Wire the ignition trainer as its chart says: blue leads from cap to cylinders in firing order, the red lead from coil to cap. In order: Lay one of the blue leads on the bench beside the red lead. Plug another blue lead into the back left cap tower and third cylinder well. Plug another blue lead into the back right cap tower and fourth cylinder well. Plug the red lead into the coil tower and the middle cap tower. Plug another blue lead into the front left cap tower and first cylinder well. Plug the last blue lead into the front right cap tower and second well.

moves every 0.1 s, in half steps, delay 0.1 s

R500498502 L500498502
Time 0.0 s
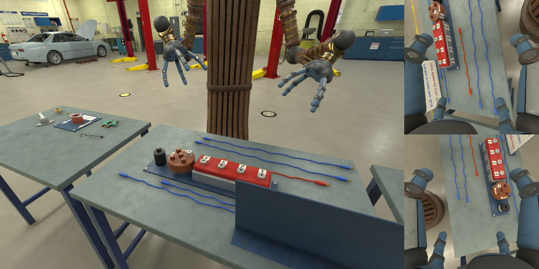C531 R479555491541581458410528467195t500390679i609500679m500609679r391500679e470544611 L610574452444581482487513598195t500610679i610500679m500390679r390500679e649544566

B502501497
B509503490
R502500502 B518506480
B527509471
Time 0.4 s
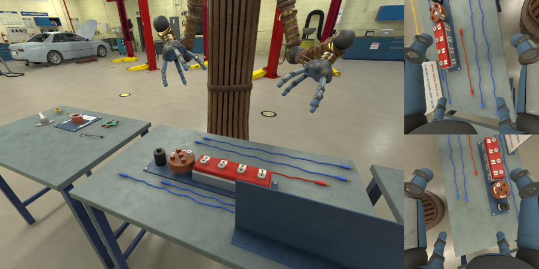C531 R477555491540581457409528469195t500390679i609500679m500609679r391500679e470544611 L608573450444581483489513598195t500610679i610500679m500390679r390500679e649544563

B534511463
B541512456
L502502498 B545514450
B548515446
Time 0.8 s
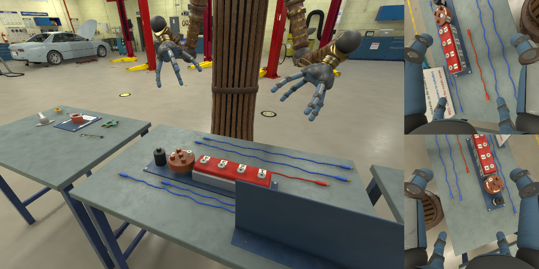C531 R470555485534581453406528480195t500390679i609500679m500609679r391500679e476544606 L594574428442581490501513599195t500610679i610500679m500390679r390500679e649544539

B550515444
B550514444
B548514446
B545513449
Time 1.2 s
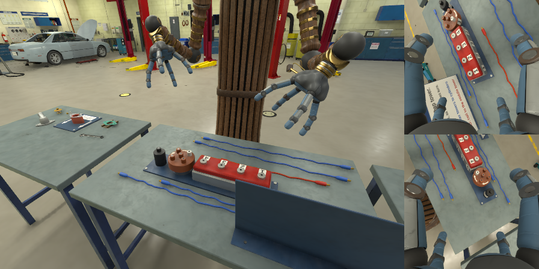C531 R457555480526581448404528497195t500390679i609500679m500609679r391500679e485544599 L571574403441581500518513598195t500610679i610500679m500390679r390500679e643544504

B541512455
B534511462
B527509470
B518506478
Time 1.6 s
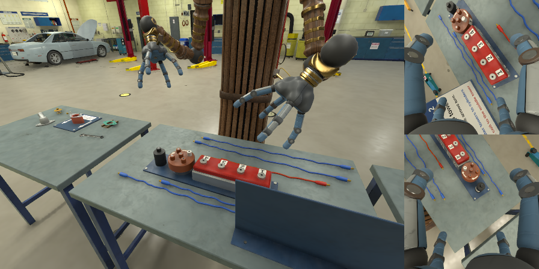C531 R447555477519581445405528509195t500390679i609500679m500609679r391500679e490544592 L549574386442581508530513594195t500610679i610500679m500390679r390500679e634544475

B509503489
hold
hold
hold
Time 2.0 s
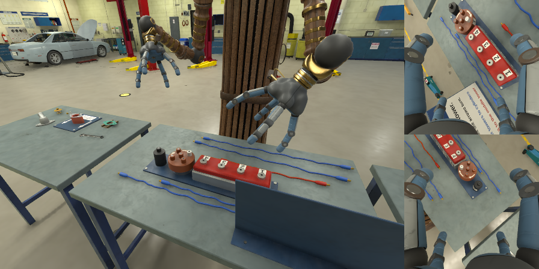C531 R445555478517581444405528512195t500390679i609500679m500609679r391500679e492544590 L544574384442581509533513593195t500610679i610500679m500390679r390500679e630544468

hold
hold
hold
hold
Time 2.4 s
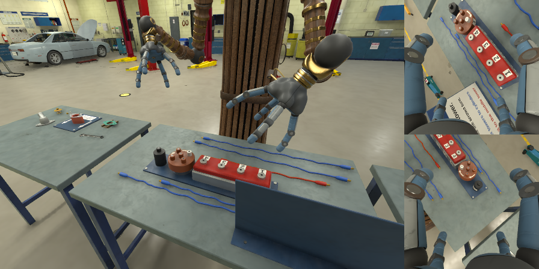C531 R445555478517581444405529512195t500390679i609500679m500609679r391500679e491544589 L544574384442581509533513593195t500610679i610500679m500390679r390500679e630544467

hold
hold
Li502500499r498500499
Li512500495r488500495
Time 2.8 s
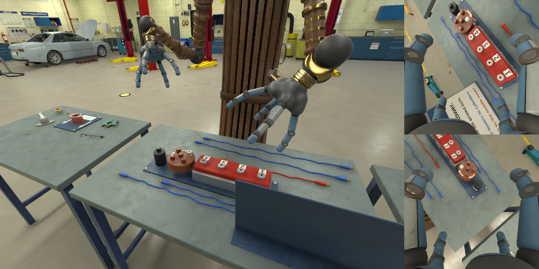C531 R445555478517581444405528512195t500390679i609500679m500609679r391500679e491544589 L544574384442581509533513593195t500610679i610500679m500390679r390500679e630544468

Li521500490r479500490
Li526500486r474500486
Li521500487r479500487
Li515500489r485500489
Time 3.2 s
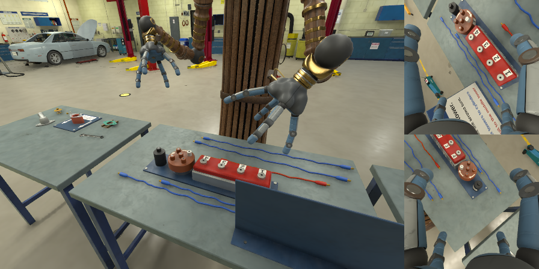C531 R445555477517581444405528512195t500390679i609500679m500609679r391500679e491544589 L544574384442581509533513594195t500610679i632500668m500390679r368500668e630544467

R502498502 L502498502i511500491r489500491
hold
Li504500497r496500497
Ri503500499r497500499
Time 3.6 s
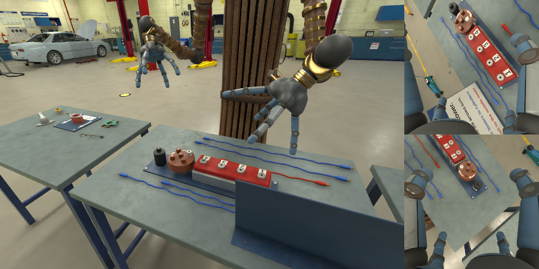C531 R445555477517581444405528512195t500390679i609500679m500609679r391500679e491544589 L544574384442581509533513593195t500610679i645500658m500390679r355500658e630544467

Ri512500495r488500495
Ri521500490r479500490
Ri529500484r471500484
Ri521500487r479500487
